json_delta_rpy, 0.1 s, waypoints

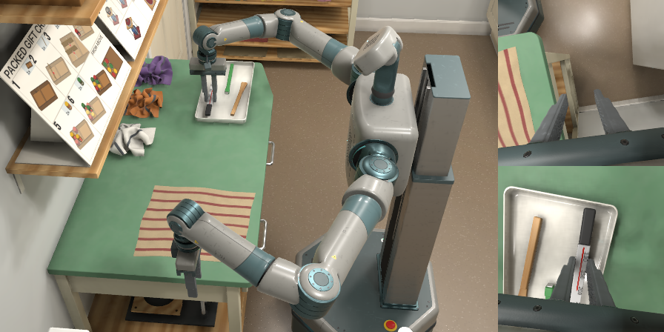R 629 -363 833, -1 0 -100, 100 3 -1, 21. L 539 519 892, 0 0 -100, 1 100 0, 50. Base. Camera 284 1427 2195, 8 -72 -69, -100 -10 -2

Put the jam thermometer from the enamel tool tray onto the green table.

{"right": {"position": {"x": -10.2, "y": 38.4, "z": 40.5}, "rotation": {"roll": -0.2, "pitch": -0.6, "yaw": -0.4}, "grip": 0.14}, "left": {"position": {"x": 0.5, "y": 1.1, "z": -0.7}, "rotation": {"roll": -0.3, "pitch": 0.0, "yaw": 0.5}}, "base": {"forward": 0.2, "left": 0.5, "turn_left": -0.1}}
